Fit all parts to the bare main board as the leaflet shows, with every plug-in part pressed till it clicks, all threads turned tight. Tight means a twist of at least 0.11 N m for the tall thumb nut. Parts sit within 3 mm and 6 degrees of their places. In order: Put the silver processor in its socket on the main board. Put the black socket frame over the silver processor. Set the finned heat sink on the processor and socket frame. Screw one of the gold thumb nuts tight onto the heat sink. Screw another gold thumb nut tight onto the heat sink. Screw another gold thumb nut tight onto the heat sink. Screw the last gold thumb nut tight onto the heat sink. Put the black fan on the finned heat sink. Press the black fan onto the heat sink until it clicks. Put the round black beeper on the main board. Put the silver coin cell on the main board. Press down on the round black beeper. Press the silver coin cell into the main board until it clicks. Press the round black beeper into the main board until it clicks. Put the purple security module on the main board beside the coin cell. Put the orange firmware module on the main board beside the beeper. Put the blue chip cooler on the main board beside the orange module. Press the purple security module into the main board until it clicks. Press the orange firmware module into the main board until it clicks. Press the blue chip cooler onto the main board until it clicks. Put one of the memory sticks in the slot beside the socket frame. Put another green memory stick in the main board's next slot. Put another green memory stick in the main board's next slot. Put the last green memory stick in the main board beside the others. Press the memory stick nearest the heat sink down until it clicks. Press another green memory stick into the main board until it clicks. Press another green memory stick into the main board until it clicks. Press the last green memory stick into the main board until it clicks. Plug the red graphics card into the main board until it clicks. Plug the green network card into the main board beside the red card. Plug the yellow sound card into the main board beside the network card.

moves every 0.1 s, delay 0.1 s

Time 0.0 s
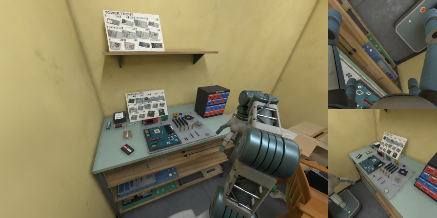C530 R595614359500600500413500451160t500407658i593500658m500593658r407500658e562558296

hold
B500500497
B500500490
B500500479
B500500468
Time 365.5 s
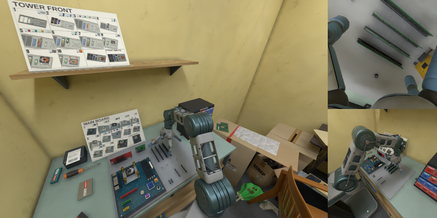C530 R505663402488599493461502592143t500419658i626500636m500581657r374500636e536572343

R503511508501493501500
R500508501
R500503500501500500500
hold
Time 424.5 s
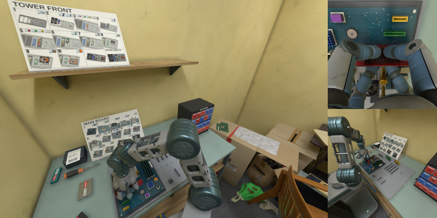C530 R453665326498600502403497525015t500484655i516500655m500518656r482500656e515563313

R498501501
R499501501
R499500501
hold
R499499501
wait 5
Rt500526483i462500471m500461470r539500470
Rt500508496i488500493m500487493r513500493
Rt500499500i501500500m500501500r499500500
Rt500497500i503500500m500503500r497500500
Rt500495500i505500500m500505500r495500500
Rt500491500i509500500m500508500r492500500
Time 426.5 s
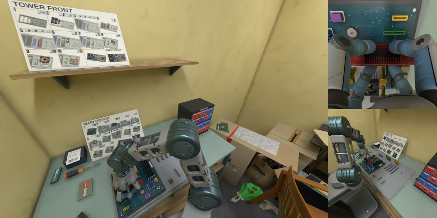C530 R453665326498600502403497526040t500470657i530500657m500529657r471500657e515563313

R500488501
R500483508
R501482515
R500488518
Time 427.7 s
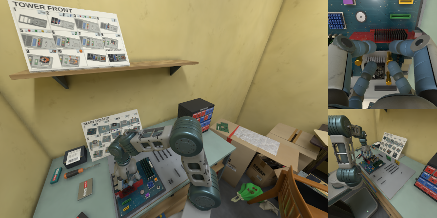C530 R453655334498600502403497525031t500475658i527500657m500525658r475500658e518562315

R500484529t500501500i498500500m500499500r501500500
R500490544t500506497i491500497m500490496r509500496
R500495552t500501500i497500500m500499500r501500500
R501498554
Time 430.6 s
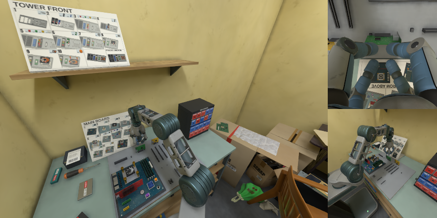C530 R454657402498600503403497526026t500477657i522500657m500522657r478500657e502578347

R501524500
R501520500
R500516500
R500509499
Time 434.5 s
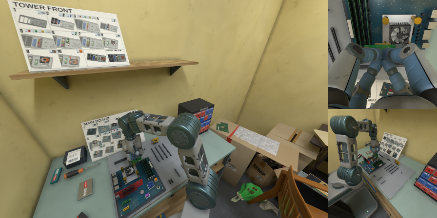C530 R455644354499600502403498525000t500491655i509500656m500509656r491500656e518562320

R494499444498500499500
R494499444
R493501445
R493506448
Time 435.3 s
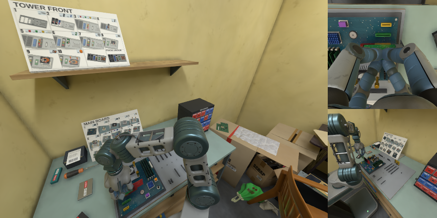C530 R451652317500600500403500525000t500491655i509500656m500509656r491500656e518561312

R500521500
R501511500
R500503501
hold
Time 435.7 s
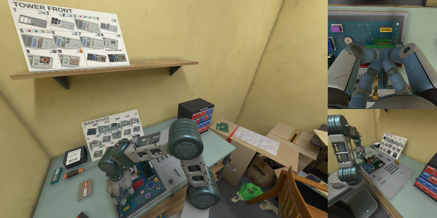C530 R451658317500600500403500525000t500491655i509500656m500509656r491500656e516562312

hold
R500503499501501500500
R501506499501501501500
R501507499
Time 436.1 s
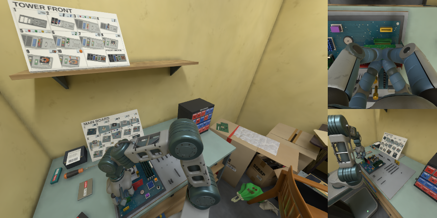C530 R451659317499600500403499526000t500491655i509500656m500509656r491500656e516562311

R501506500
R500507500
R500507500
R500504500
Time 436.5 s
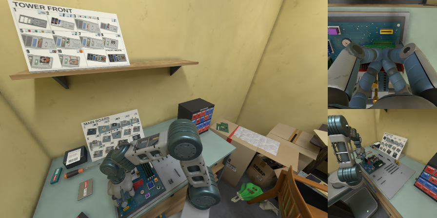C530 R451662317499600501403499526000t500491655i509500656m500509656r491500656e515562312

hold
hold
R500502500
R500504500
R500506500t500533473i453500448
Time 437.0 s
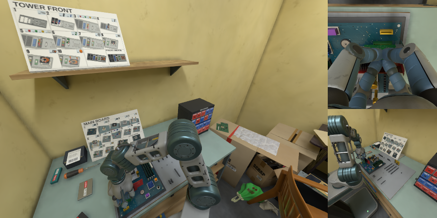C530 R451663317499600500403499526000t500491655i509500656m500509656r491500656e515562312

R500509500
R500512500
R500514500t500534471i453500449
R500516500
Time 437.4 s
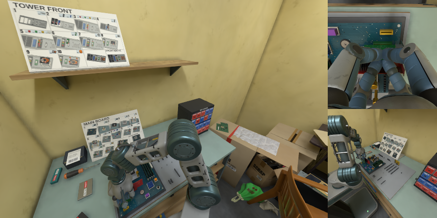C530 R451663317498600501403498526000t500491655i509500656m500509656r491500656e514563312

R499516500
R499517500500500499500
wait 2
R499514500
R499511500
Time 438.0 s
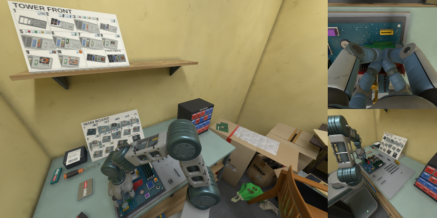C530 R451663317498600501403498526000t500491655i509500656m500509656r491500656e514562312

R499508500
R499505500
R499504500
R499503500
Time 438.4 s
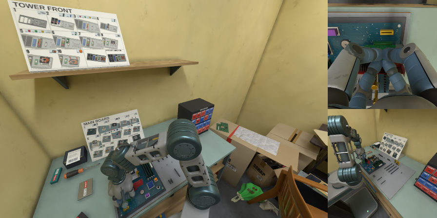C530 R451663317499600501403499526000t500491655i509500656m500509656r491500656e514562312

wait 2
Rt500519488i471500479m500471479r529500479
Rt500500501i501500500m500501500r500500501
Rt500498500i502500500m500502500r498500500
Rt500496500i504500500m500504500r496500500
Rt500496499i503500499m500503499r496500499
hold
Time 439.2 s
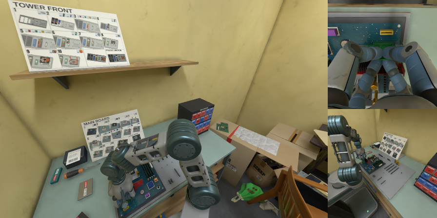C530 R451664317499600501403499526008t500486656i514500656m500514656r486500656e514562312

R500501500i502500499m500502499
Rm500501500r498500500
R500497500t500501500i501500500
R500492500
R501486504t500500501i501500501m500501501r498500501
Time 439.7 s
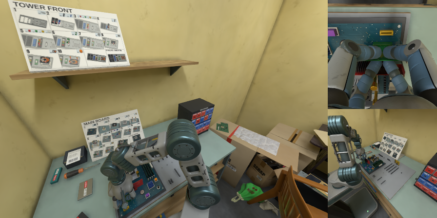C530 R451663317499600501403499526011t500485655i515500655m500515656r485500656e515562312

R503482512t500498501i502500501m500502501r498500501
R507484523t500497501i502500501m500502501
R510490532t500497501i502500501m500502501r498500501
R510496533i502500501m500502501r498500501
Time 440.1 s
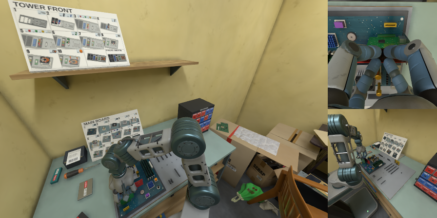C530 R453656323499600501403498526014t500483657i517500656m500517657r483500656e519561313

R508498527t500498501
R504499517
R502499508m500501500
hold
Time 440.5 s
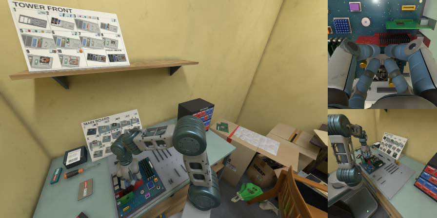C530 R456655333499600500403499526018t500481658i518500657m500518657r482500657e520561315

hold
hold
R501490504t500496500i504500500m500504500r496500500
R503482511
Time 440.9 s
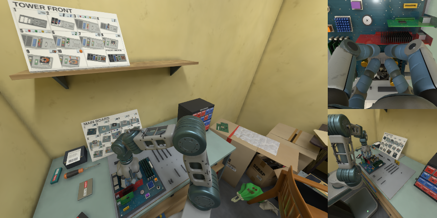C530 R456654334499600501403499526020t500481658i519500657m500519657r481500657e521561315

R507484526
R511491541
R514497551501500500500
R516499553
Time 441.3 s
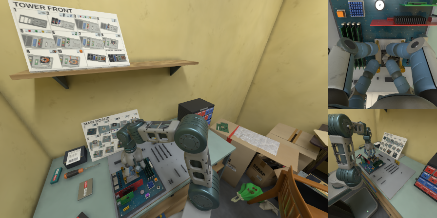C530 R461649349499600501403498526026t500477658i522500657m500522657r478500657e523561318

R515500553
R515500553
R515500553
R515500553e496513523
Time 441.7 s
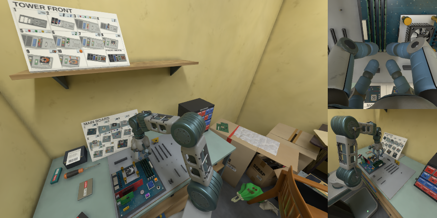C530 R467649372499600501403498526026t500477658i522500657m500522657r478500657e521564326

R515500553
R516500553502501500500
R514500553
R514501553
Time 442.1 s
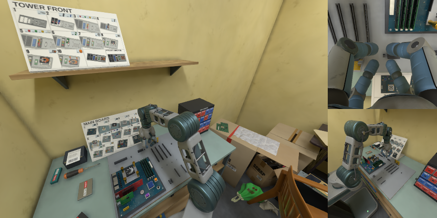C530 R473649392499600502403498526026t500477658i522500657m500522657r478500657e519568335

R515501552
R514500551
R512501546
R510503539502500501500
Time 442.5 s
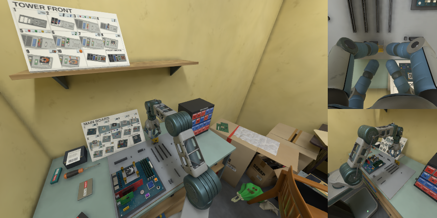C530 R480649416499600502404498526026t500477658i522500657m500522657r478500657e515577352

R506508523
R502512509501500500500
R499509501
hold
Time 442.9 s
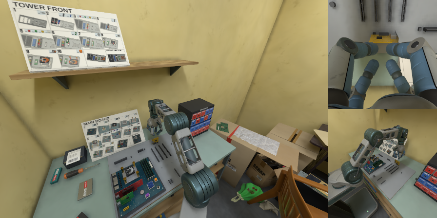C530 R482653422498600503404497526026t500477658i522500657m500522657r478500657e515580356

hold
hold
R500511499
R500523499
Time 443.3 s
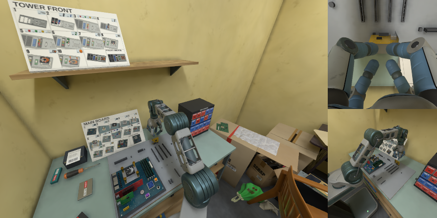C530 R482653422498600503404497526026t500477658i522500657m500522657r478500657e515580356

R501527499
R500524500
R500520500
R500516500e502507501
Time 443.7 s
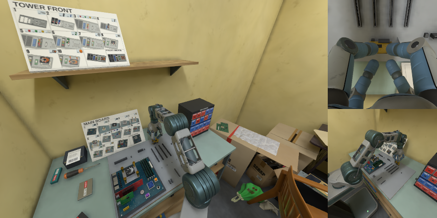C530 R482665422498600503404497526026t500477658i522500657m500522657r478500657e514583357

R500509499
hold
R500500500
hold
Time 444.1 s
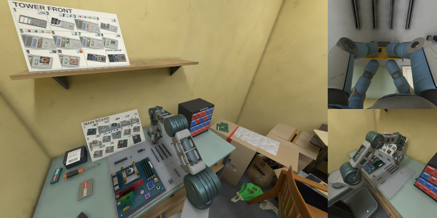C530 R482667422498600503404497526026t500477658i522500657m500522657r478500657e515584357

hold
hold
Rt500505500i496500500m500495500r504500500
hold
Rt500505500i496500500m500495500r504500500
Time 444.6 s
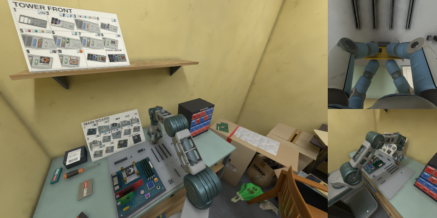C530 R482667422498600503404497526020t500481658i520500657m500520657r480500657e515584357

Rt500506500i496500500m500495500r505500500
Rt500505500i496500500m500495500r505500500
Rt500506500i496500500m500495500
Rt500506500i496500500m500495500r505500500
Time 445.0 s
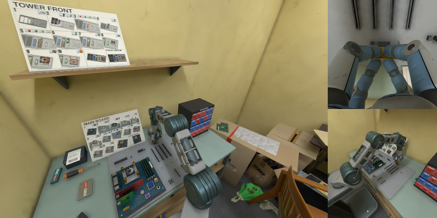C530 R482667422498600503404497526010t500486658i516500657m500515658r485500657e515584357

Rt500506500i496500500m500495500r505500500
Rt500500499i496500500m500500499r501500500
Ri495500500m500500499r499500500
Ri495500500
